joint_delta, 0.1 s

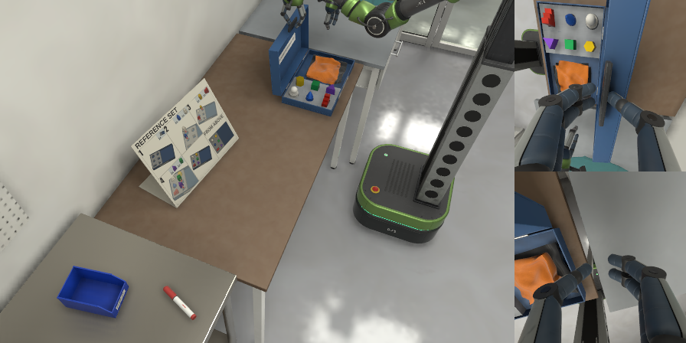R joints 5 20 75 35 -91 95, 603 -220 149, 0 -9 -100, -15 -98 9, 23, tips 0 -21 146, 12 19 147, -12 19 146. L joints -16 37 72 -9 -76 -164, 703 53 294, -10 0 -99, 99 0 -10, 15, tips 0 18 146, 12 -15 147, -12 -14 147. Torso joints 787. Base. Camera 199 1644 1363, 24 -57 -78, -92 -39 -1

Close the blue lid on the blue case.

R500500500500500500501t500500500i500500500m500500500 L470360714457509519498t500498500i500500500m500500500 B500500500
